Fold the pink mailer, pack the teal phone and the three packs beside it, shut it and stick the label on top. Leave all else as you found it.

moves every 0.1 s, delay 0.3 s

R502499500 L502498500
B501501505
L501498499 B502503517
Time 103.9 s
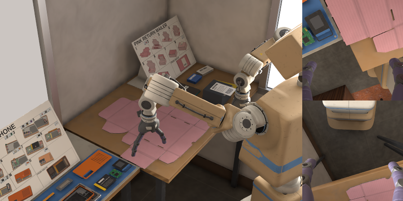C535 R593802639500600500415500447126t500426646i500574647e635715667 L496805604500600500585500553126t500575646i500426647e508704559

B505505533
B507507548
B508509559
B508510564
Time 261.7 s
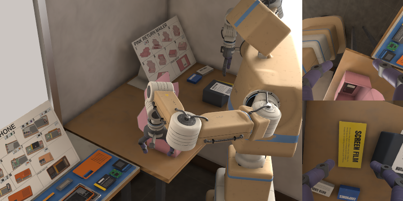C535 R599809764501600500461500408063t500460646i500539646e640713742 L504780569503598517401500517071t500544646i500456646e522707509

hold
hold
hold
hold
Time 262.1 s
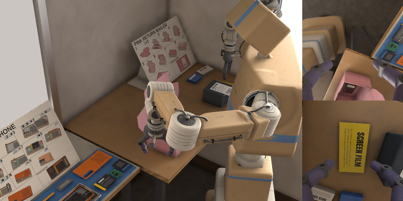C535 R599813765500600499460500408063t500460646i500539646e638714743 L504780569503598517401500517071t500544646i500456646e523707509

R500499498
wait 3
R501505499501501500500t500488500i500512500
R502513499501503500500t500484500i500516500
R503516499500503500500
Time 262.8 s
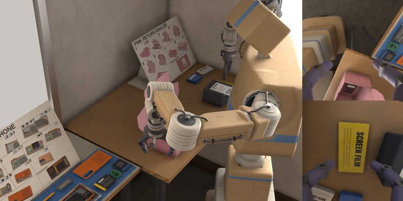C535 R599814764500600499460500408063t500460646i500539646e638714743 L504780569503598517401500517071t500544646i500456646e523707509

R503516499500503501500
R502515499
R501514499500501500500
R501513499
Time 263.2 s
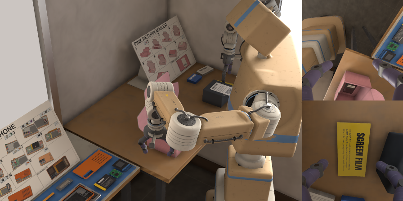C535 R599819765501600500457500410090t500446646i500552647e636715744 L504780569503598517401500517071t500544646i500456646e523707509

R501512498
R502509499
R501507499
R501504499
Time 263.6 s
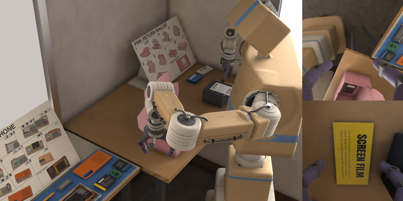C535 R599826764500600499455500411094t500444646i500555646e633717745 L504780569503598517401500517071t500544646i500456646e523707509

hold
hold
Rt500508500i500493500
Rt500514500i500487500
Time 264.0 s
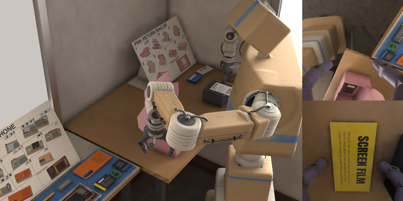C535 R599830764500600500455500411094t500444646i500555646e631718746 L504780569503598517401500517071t500544646i500456646e523707509

hold
Ri500488500
Rt500503500i500488500
Rt500495500i500499500
Rt500496501i500495500
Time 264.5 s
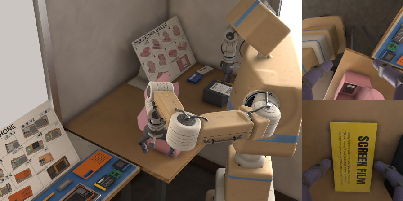C535 R599830764500600500455500411073t500455646i500545646e631718746 L504780569503598517401500517071t500544646i500456646e523707509

Rt500499500i500495499
Rt500505500i500489499
hold
Rt500506500i500490500
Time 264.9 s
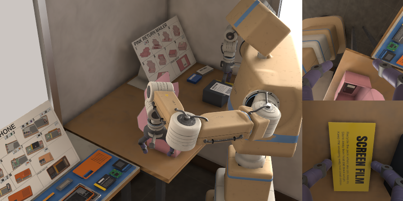C535 R599830764500600500455500411070t500454646i500541647e631718746 L504780569503598517401500517071t500544646i500456646e523707509

Rt500506500i500491499
Rt500506500i500491499
Rt500507500i500490499
Rt500508499i500489498
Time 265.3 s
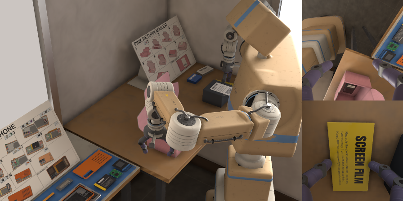C535 R599830764500600500455500411065t500455646i500536646e631718746 L504780569503598517401500517071t500544646i500456646e523707509

Rt500508499i500488498
Rt500507499i500487498
Rt500507499i500487497
Rt500508499i500486497
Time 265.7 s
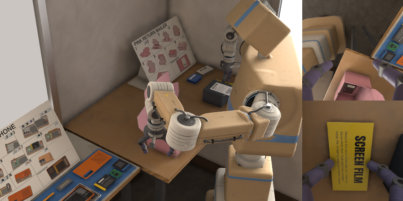C535 R599830764500600500455500411055t500460646i500532646e631718746 L504780568503598517401500517071t500544646i500456646e522707509

Ri500485497
R501498499
R501490499
R501478499
R501463498e519492492
R499452496500499500500e519491491
R493452487500495500500e512492493
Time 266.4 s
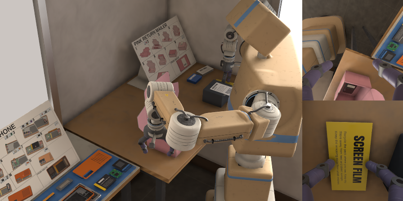C535 R599828764500600500455500411054t500460646i500531646e632718746 L504780569503598517401500517071t500544646i500456646e522707509

R485460476500490500500e503488497
R477476465500485500500e490490503
R471491456499482500500
R468497452499481500500e472502512
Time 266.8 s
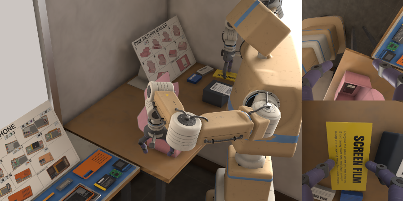C535 R598810762500600500458500409054t500460646i500531646e640713742 L504780568503598517401500517071t500544646i500456646e523707508

R469499452499480500500
R469499451499480500500
R470498453499481500500
R477498463500485500500
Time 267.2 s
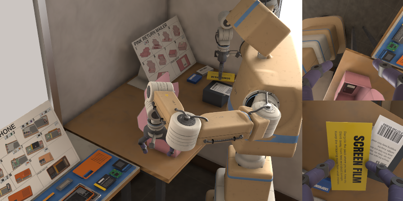C535 R586804745500600501482501402054t500460646i500531646e634711745 L504780569503598517401500517071t500544646i500456646e522707509

R484499474500489500500
R487499477499491500500
R487499478499492500500
R484499475499490500500e464509500
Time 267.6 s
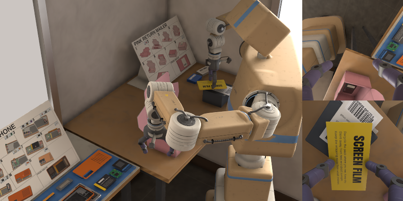C535 R573804726500600501510501400054t500460646i500531646e616718750 L504780569503598517401500517071t500544646i500456646e522707509

R477498465500485500500e445502496
R470497455500481501500e428489488
R469498453500481500500e425480478 Le500500501
R469498452500480500500e426474467
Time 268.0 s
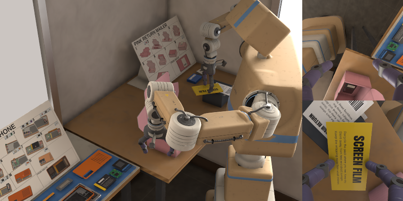C535 R567805716501600499524499403054t500460646i500531646e603722750 L504779569503598517401500517071t500544646i500456646e523707509

R470498452500480500500e434479461
R470497452499480500500e445489458
R470499452499480500500e453495457
R469499452499480501500
